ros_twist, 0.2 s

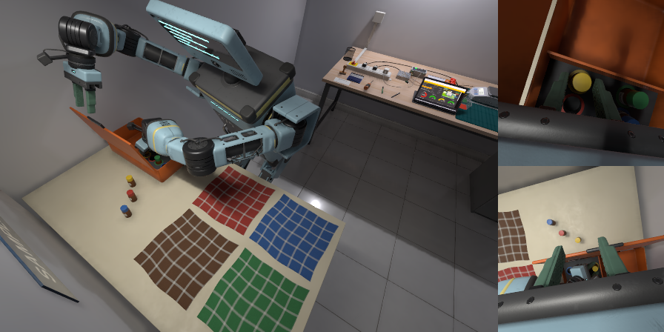R 564 -210 389, 36 8 -93, 23 -97 1, 50. L 432 -247 76, 16 -47 -87, -95 -33 0, 37. Base. Camera 638 592 831, -49 -45 -74, -72 69 6

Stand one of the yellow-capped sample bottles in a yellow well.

right_twist: {linear: {x: 0.000, y: 0.000, z: 0.000}, angular: {x: 0.00, y: 0.00, z: 0.00}}
right_gripper: {position: 0.050}
left_twist: {linear: {x: 0.000, y: 0.000, z: 0.007}, angular: {x: 0.00, y: 0.00, z: 0.00}}
left_gripper: {position: 0.037}
cmd_vel: {linear: {x: 0.000, y: 0.000}, angular: {z: 0.00}}
